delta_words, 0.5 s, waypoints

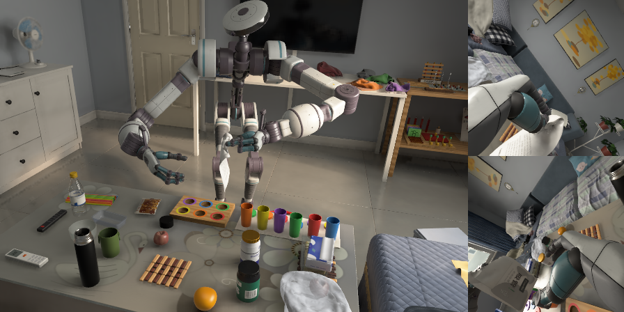R -198 657 1333, 98 17 5, 0 30 -95, 90, tips 21 3 153, 30 113 155, 6 113 154. L -1 537 1307, -95 5 -29, -29 0 96, 0, tips 16 -49 152, 26 -63 155, 8 -56 79. Camera 967, 1 41 91, 100 -3 0

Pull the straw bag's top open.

R right 1 down 1 tipaway 2 open 1t500500500i500499500m500500500 L left 21 up 3 near 7 ccw 2t509467485i506533483m500500500
